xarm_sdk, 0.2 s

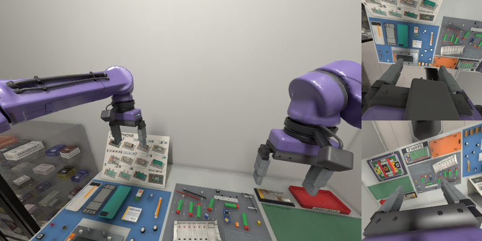R 405 -157 1196, 0 1 -100, 1 100 1, 94. L 472 299 1196, 0 0 -100, 0 -100 0, 94. Base. Head 14 22. Camera 145 23 1435, 90 23 -37, 25 -97 0
right.set_servo_cartesian([405.3, -157.2, 1196.4, 179.4, 0.0, 179.6])
right.set_gripper_position(850)
left.set_servo_cartesian([472.3, 298.9, 1196.1, 179.9, 0.2, 0.0])
left.set_gripper_position(850)
base.move(0.0, 0.0, 0.0)
head.move(14.2, 21.8)

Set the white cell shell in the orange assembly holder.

right.set_servo_cartesian([401.3, -157.6, 1197.9, 179.3, 0.3, 179.6])
left.set_servo_cartesian([468.8, 298.2, 1197.9, 180.0, 0.0, 0.0])
base.move(21.3, 0.4, 2.2)
